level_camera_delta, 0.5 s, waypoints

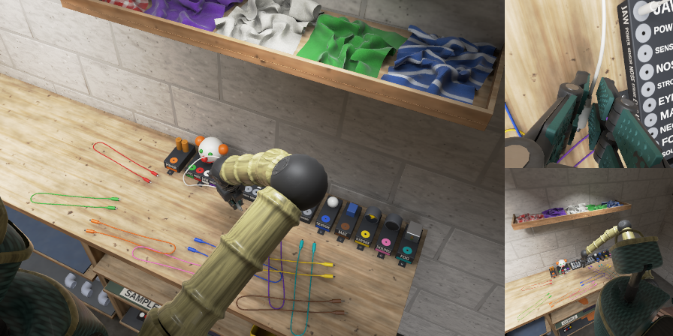R -66 1273 985, 7 96 26, 81 -21 55, 12. Camera 2249, 0 75 66, 100 0 0

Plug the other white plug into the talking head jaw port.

R433438553540543506488
